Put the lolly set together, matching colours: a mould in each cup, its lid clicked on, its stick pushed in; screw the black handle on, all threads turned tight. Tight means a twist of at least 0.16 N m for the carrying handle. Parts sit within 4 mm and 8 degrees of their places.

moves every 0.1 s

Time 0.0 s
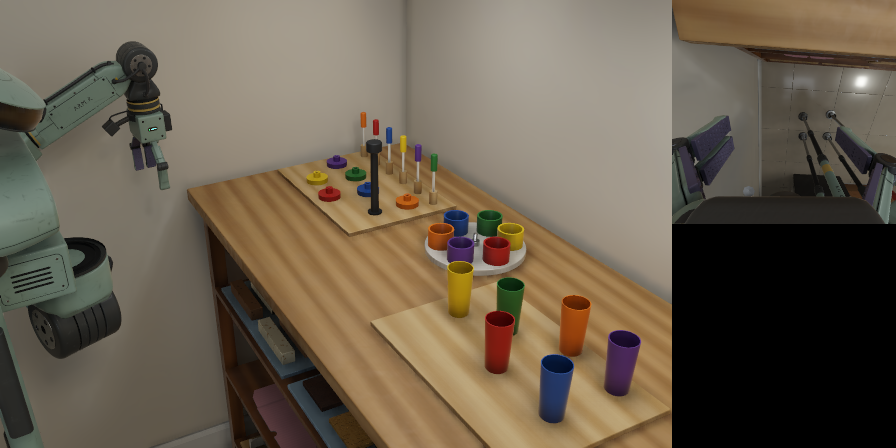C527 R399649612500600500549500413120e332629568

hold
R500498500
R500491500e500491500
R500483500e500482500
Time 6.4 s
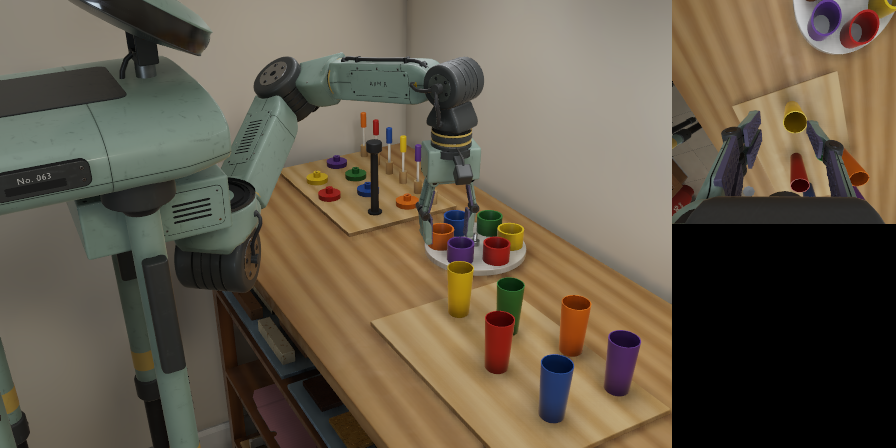C527 R541641527499600500599501515058e475597585

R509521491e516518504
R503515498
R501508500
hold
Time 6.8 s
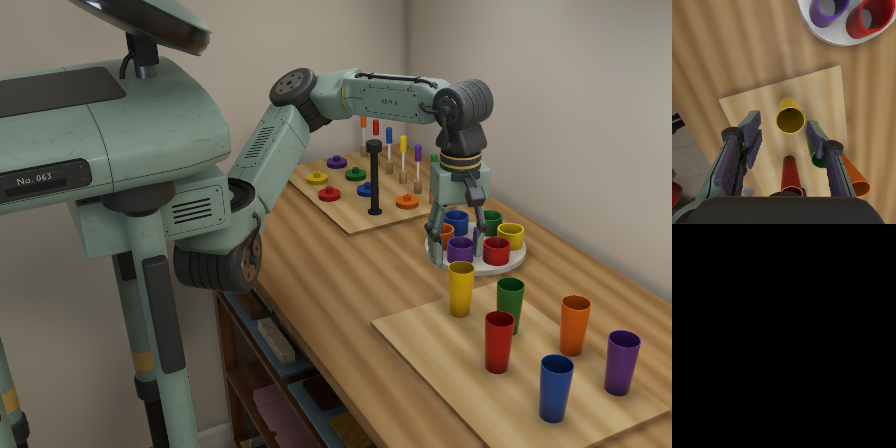C527 R543648524500600500598500518058e479602586

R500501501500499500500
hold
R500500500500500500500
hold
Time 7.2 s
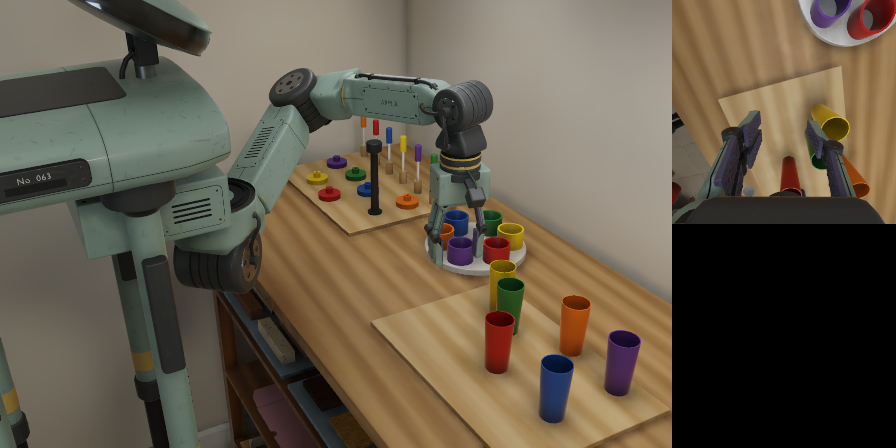C527 R543648524500600500598500519058e479602586

hold
hold
R513500501
R527500501
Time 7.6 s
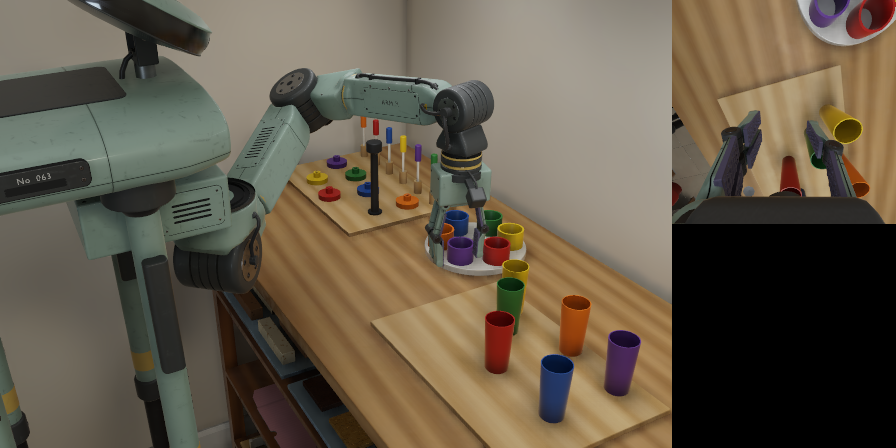C527 R545648524500600500598500519058e481602586

R539501501
R542502501
R534505501
R521509500
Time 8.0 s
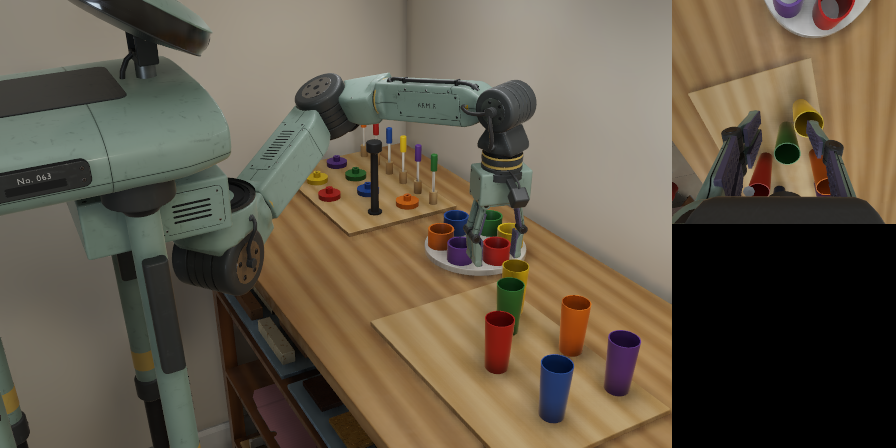C527 R560649524499600500598501518058e492604580

R510516500
R503523500e501508503
R500524500e498508505
R499524500500500501477e500509504
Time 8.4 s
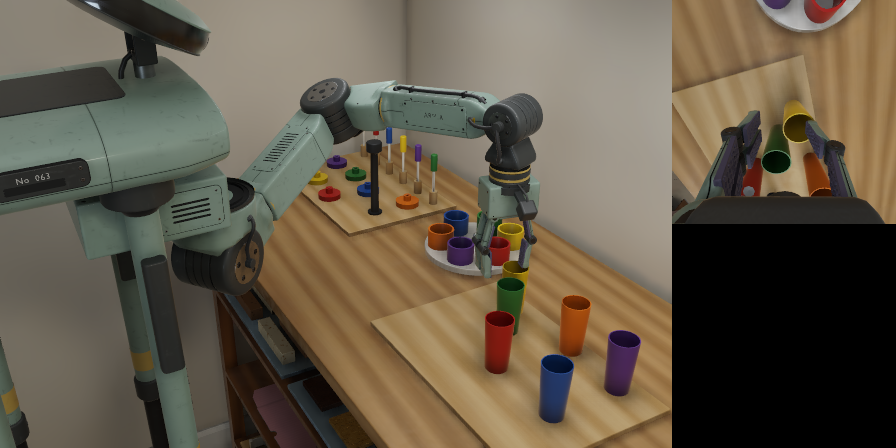C527 R563654524502600501598498519059e493606580

R499522500e501509503
hold
hold
hold
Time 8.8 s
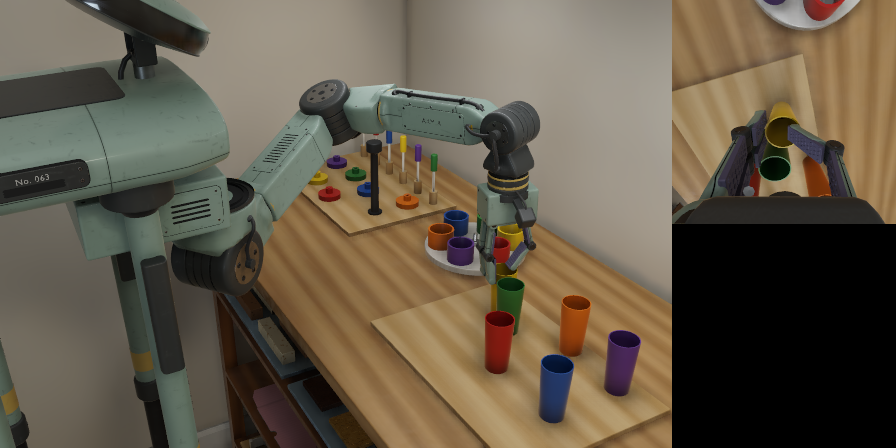C527 R563658524502600501598498519036e493607581

hold
R499499500499500501500
hold
hold
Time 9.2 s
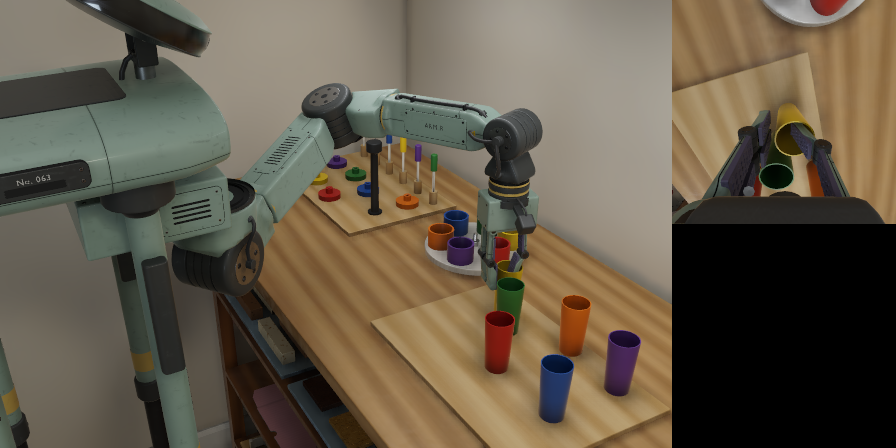C527 R563660524500600500598500518034e493608581

hold
hold
hold
hold
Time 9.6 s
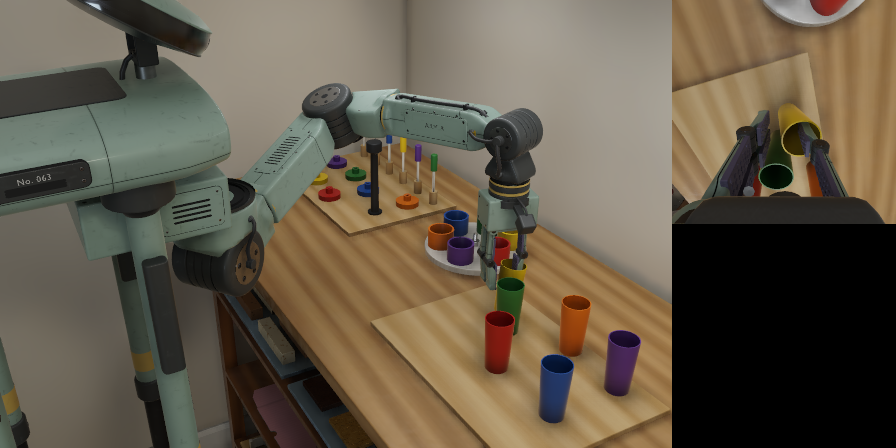C527 R563660524500600500598500519037e494608581

R500495500
R500490500
R500485500
R500483500
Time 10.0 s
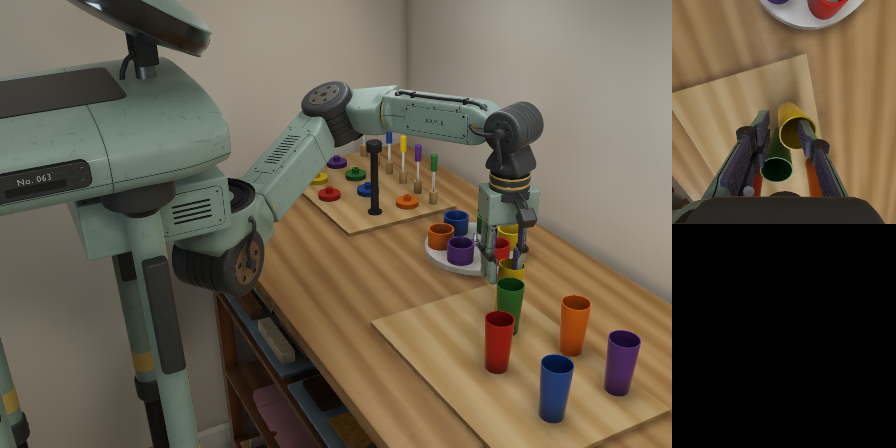C527 R563656524500600500598500519037e493607581

R500482500
R500483500
R502486499
R505490498500500500522
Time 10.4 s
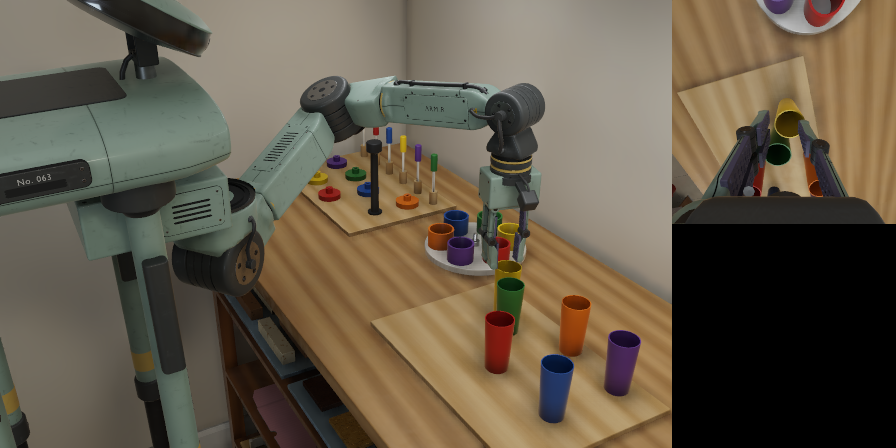C527 R563649524500600500598500519037e494604579

R506495498
R505498499
R503500500
hold
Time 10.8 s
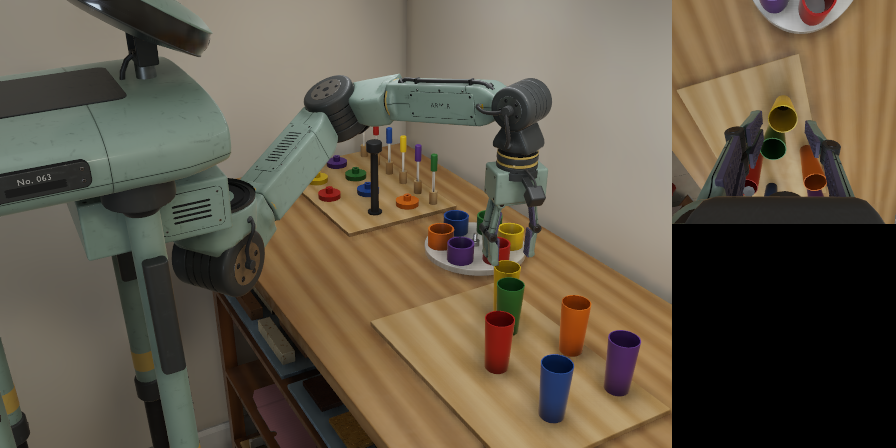C527 R565648524500600500598500519058e495604578

hold
hold
hold
R500514500
R499528500e499510506
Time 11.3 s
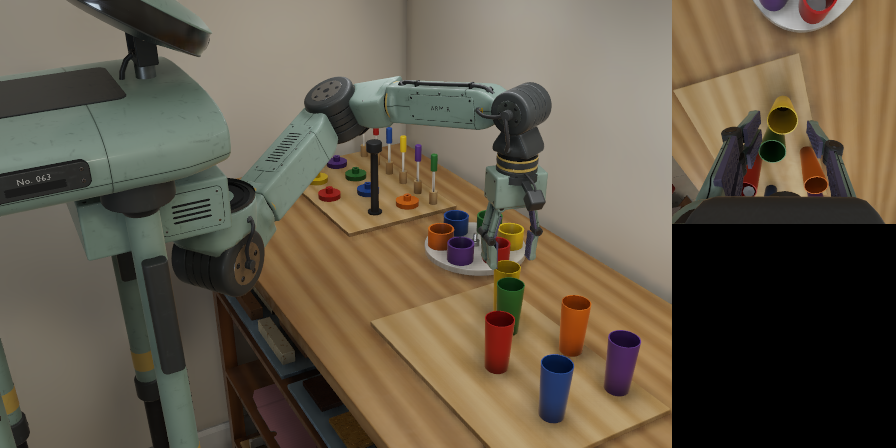C527 R565651523500600500598500519059e495604578

R499532500e499511506
R499524500
R500513500
hold
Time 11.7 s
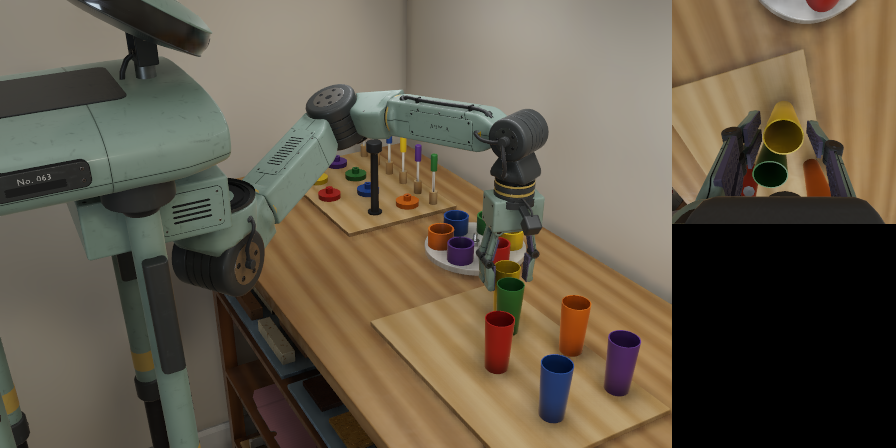C527 R565660524500600500598500519059e495608580

hold
R500499500500500500479
hold
R500500500
